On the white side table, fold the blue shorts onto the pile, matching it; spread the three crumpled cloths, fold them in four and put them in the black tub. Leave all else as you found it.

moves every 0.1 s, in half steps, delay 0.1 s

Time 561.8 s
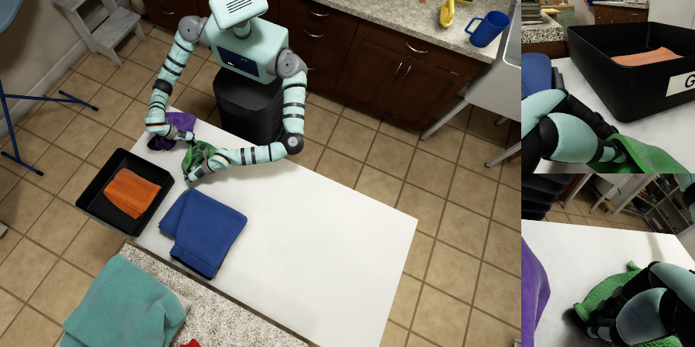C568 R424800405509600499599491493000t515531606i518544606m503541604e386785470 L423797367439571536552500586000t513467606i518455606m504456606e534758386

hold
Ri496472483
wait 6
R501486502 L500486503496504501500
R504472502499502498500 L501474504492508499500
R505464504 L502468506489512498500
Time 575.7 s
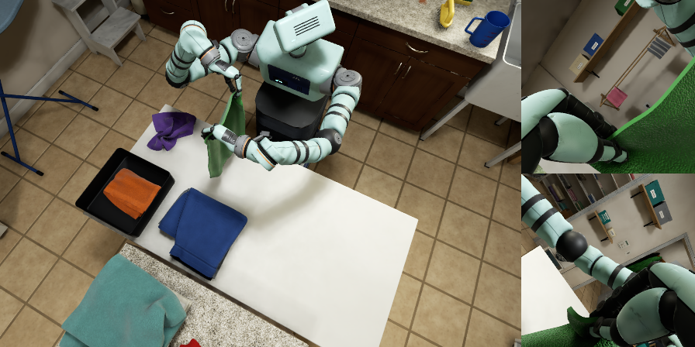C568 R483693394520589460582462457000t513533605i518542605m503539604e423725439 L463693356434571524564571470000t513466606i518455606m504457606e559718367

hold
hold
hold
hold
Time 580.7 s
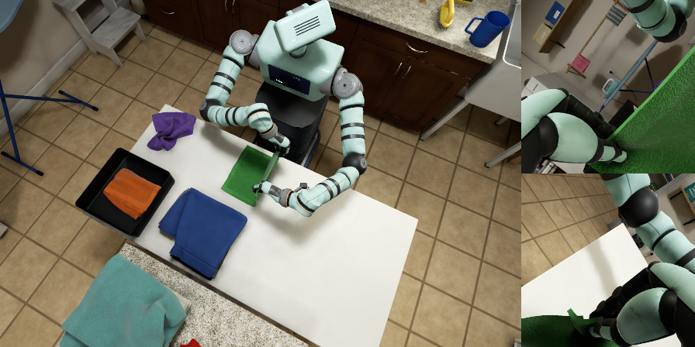C568 R523760375494599487593501464000t513533605i518542605m503540604e453755420 L503760335448584516576554463000t513466606i518455606m504457606e593756364

R528528487501502502500 L529526489498500497500
R529530486501502502500 L529532489498500497500
R532532487501502502500 L531534488496500495500
R537536486501504502500e520498493 L535536487496500495500
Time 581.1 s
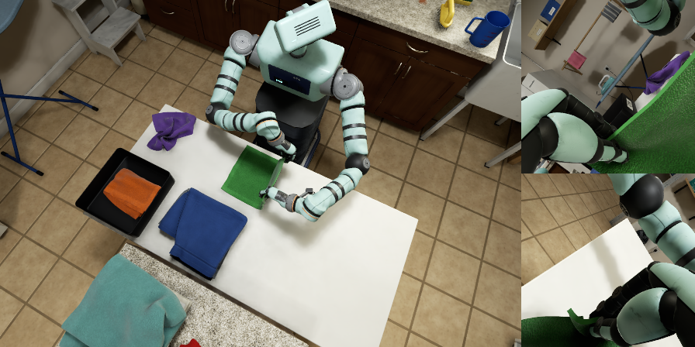C568 R529766372493599489593503463000t513533605i518542605m503540604e459759419 L509767332450585514577551463000t513466606i518455606m504457606e597759365

R538538485501504502500e510482490 L537536486498500494500
R536538481e512478489 L538538485498500494500
R536540481501502502500e523490491 L538540485
R537540483501504502500 L538540485496500495500
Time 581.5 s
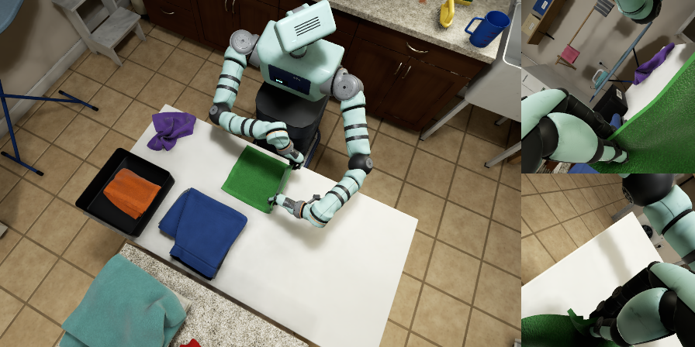C568 R539777367490599491592505460000t513533605i518542605m503540604e463755416 L518777328453587513579548462000t513466606i518455606m504457606e601761366

R538540485501504502500 L538540485
R538538485501502502500 L538538485498500494500
R538538485501502502500 L535536484498500494500
R535536484500502503500 L534536485496500495500
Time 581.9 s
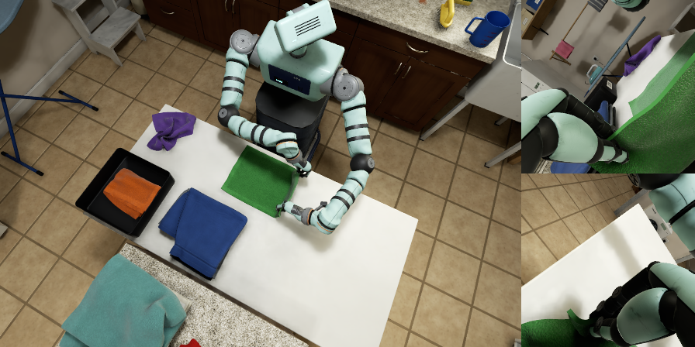C568 R546785363489599493591507459000t513533605i518542605m503540604e472757415 L526785324456589512580545461000t513466606i518455606m504457606e603763368

R532534487500502503500 L533534488496500495500
R532532489501502502500e539496496 L532530489496500495500
R530528491501502502500e534484493 L529528489496500495500
R525524490501502502500e530480493 L525524490499500496500
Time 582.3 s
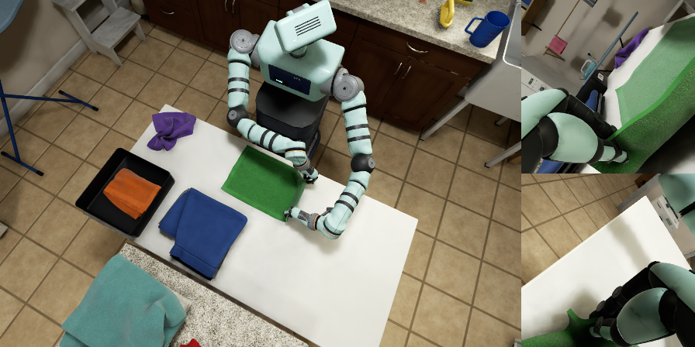C568 R554793360487599494590510458000t513533605i518542605m503540604e480756415 L533793321458590510582542461000t513466606i518455606m504457606e604764368

R520520490501502502500e526482496 L520520493499500496500e484508499
R512510496e518488497 L510510497e486508501
hold
hold
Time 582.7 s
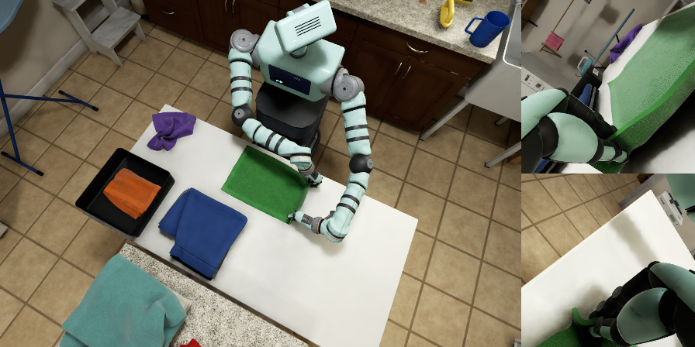C568 R557797358486599495590511457000t513533605i518542605m503540604e484754414 L536797319460591510582541460000t513466606i518455606m504457606e603766369

hold
R490486507499500498500e486490498 L493486507
R483478510498500497500e471478494 L485476511499500498500
R479472512 L481472514
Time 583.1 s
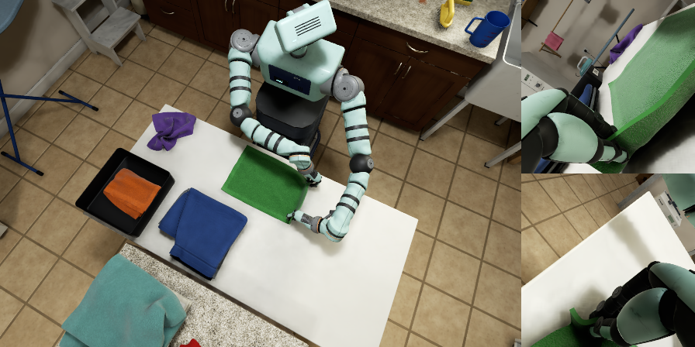C568 R555794359487599494590509457000t513533605i518542605m503540604e480751413 L535795320460591510583540460000t513466606i518455606m504457606e603765369

R476470515499500498500 L477470516
R476468515498500497500 L475468516499500498500
R475468516498500497500 L475466516
R472466516498500497500 L473464517499502498500
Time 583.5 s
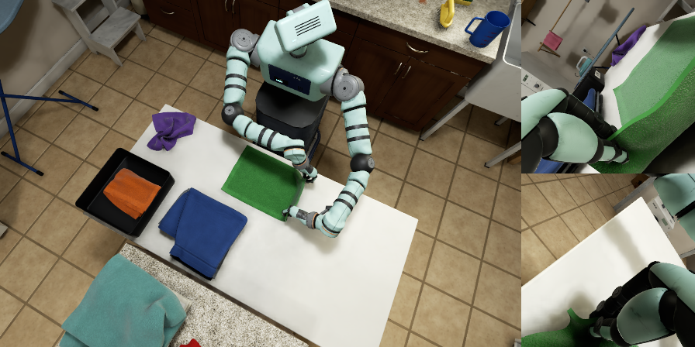C568 R550788362489599493590507457000t513533605i518542605m503540604e472749413 L530789323461592509583539460000t513466606i518455606m504457606e603764368

R470464517498500497500 L473462517
R468462518498500497500 L470462517499500498500
R468462518498500497500 L468462518
R467458519498500497500 L467458519498500497500
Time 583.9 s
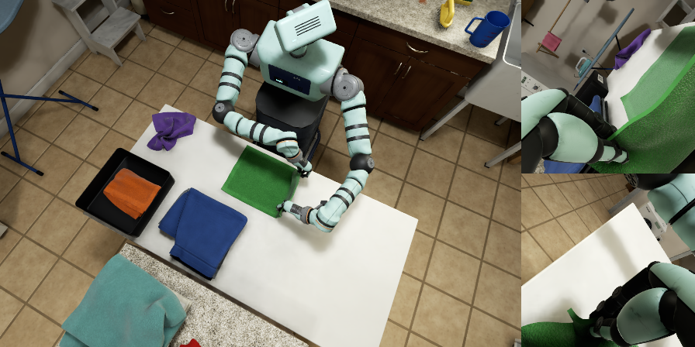C568 R543781365492599490590503457000t513533605i518542605m503540604e463747414 L523781326463592509583538460000t513466606i518455606m504457606e601761367

R466454517496500495500 L465454520495500494500
R464452519495500494500 L465448520495500494500
R465450520496500495500 L465446520497500492500
R465450520496500495500 L464448521497500492500
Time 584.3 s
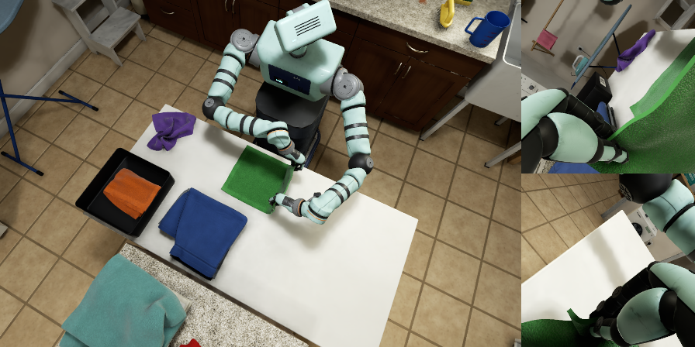C568 R535770369496599487590498456000t513533605i518542605m503540604e454743417 L515770330468595506585531458000t513466606i518455606m504457606e598756364

R462452520495500494500 L464452521497500492500
R459460522497500492500 L460460524495500494500
R458468523498500494500 L458468523495500494500
R456480524496500495500 L454480526496500491500
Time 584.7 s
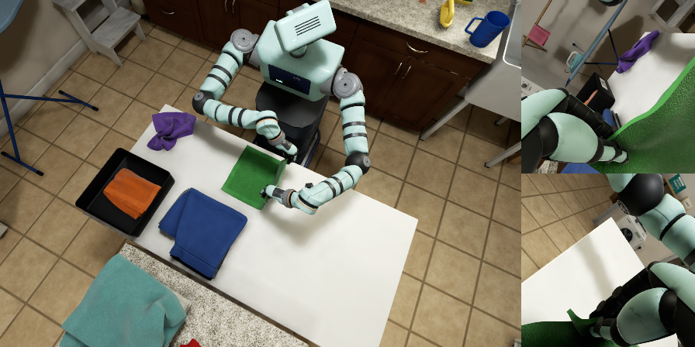C568 R528762372501599484590493457000t513533605i518542605m503540604e444741421 L507763334473596503587526458000t513466606i518455606m504457606e592750362

R452490525495500494500 L452488525495500489500
R448496528496500491500 L448494528493500487500
R445500530496500491500 L445496530492500486500
R445500530496500491500 L443498531491500484500
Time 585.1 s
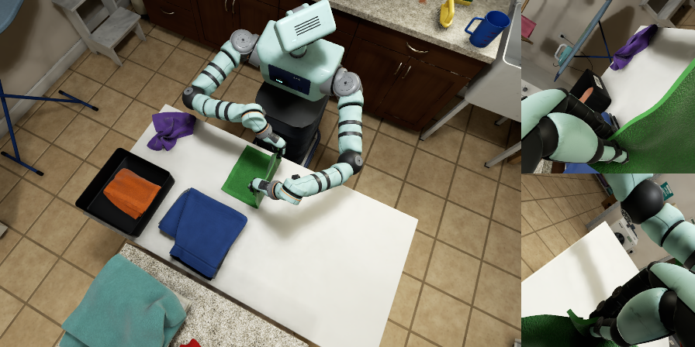C568 R517762378506598481589486457000t512533605i518541605m503540604e433744430 L496762339482598499589516457000t513466606i518455606m504457606e583746361

R448500528497500492500 L445500530491500484500
R452506525497500492500 L451504528492500486500
R456512524497500492500 L456510524492500486500
R459522522498500494500 L459520522492500486500
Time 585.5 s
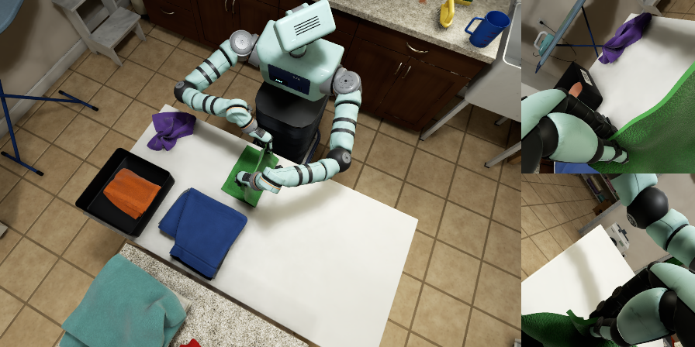C568 R506764383513597478588479457000t512533605i518541605m503540604e423750441 L485764344494600493590502456000t513466606i518455606m504457606e571742362

R462530520498500494500e477544546 L462528523492500486500
R467536519498500494500 L464534521492500486500
R468538518496500495500 L468538518492500486500
R473538514496500495500 L475536516493500487500
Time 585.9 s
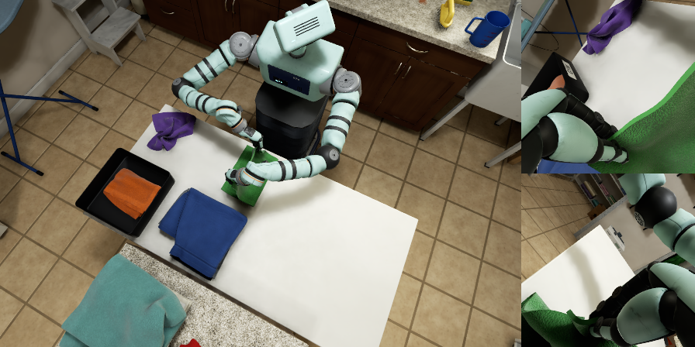C568 R497773387518595475587473458000t512533605i518541605m503540604e418759451 L477773348506599487589489456000t513466606i518455606m504457606e561742365

R478536514498500494500 L477534516495500489500
R481534511499500496500 L479532512494500492500
R483532510499500496500 L483532510494500492500
R487532509499500496500 L487532509495500494500
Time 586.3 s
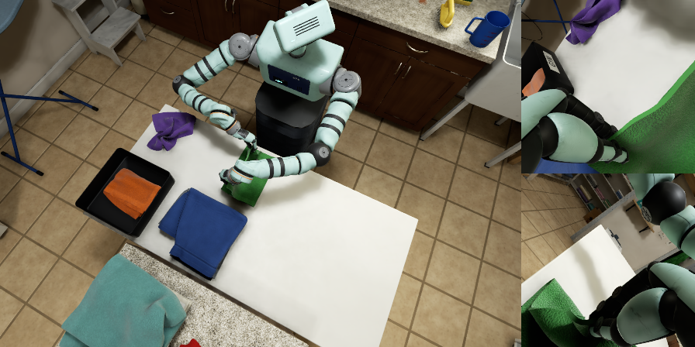C568 R493780389521594475586470458000t512533605i518541605m503540604e417765460 L472780350513598484588481457000t513466606i518455606m504457606e555743368

R489532508499498496500 L489530508495500494500
R490530507499498496500 L491528509498500494500
R494524505499500496500 L493524507498500494500
R498512504 L498514504
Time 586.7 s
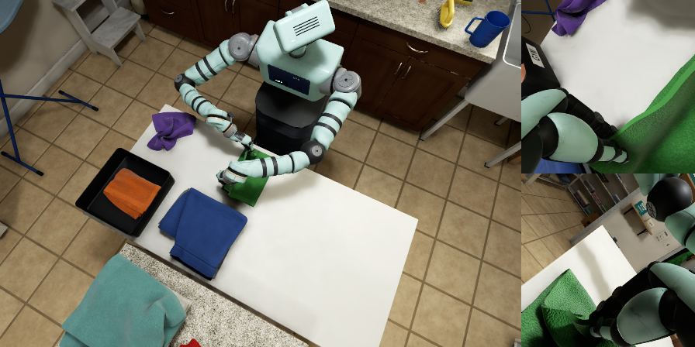C568 R490787390525593474585466459000t512533605i518541605m503540604e417770466 L470787352518597482587476457000t513466606i518455606m504457606e550745371

R501502502
hold
hold
hold
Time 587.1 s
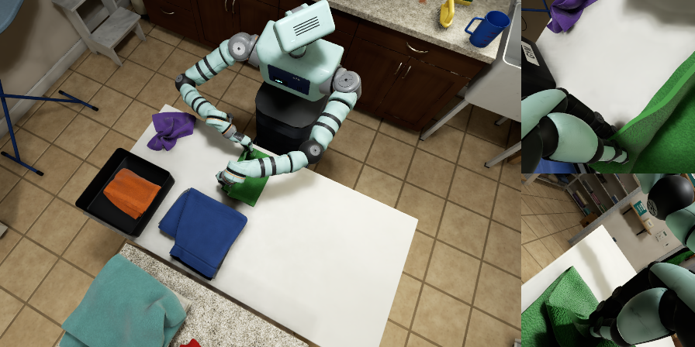C568 R490787390525593474585466459000t512533605i518541605m503540604e417771466 L470788352518597482587476457000t513466606i518455606m504457606e550746371

hold
L504496502
R504498499 L506496501
hold
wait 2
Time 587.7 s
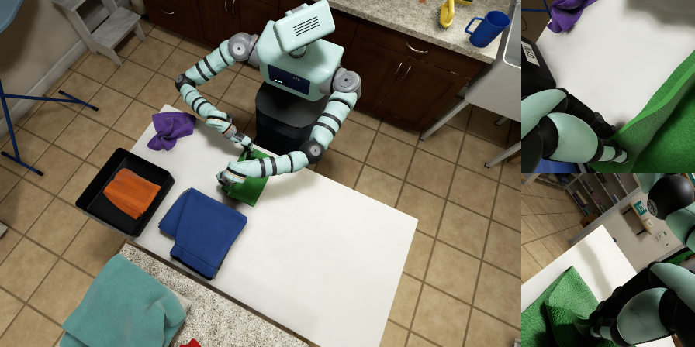C568 R491788390525593474585466459000t512533605i518541605m503540604e417771466 L470788351518597482587476457000t513466606i518455606m504457606e550746371

R496502505500500497500 L498502504499500498500
R491510509499500496500 L491510509498500497500
R487516509501498494500 L488516511496500495500
R485518511501498494500 L487518509495500494500
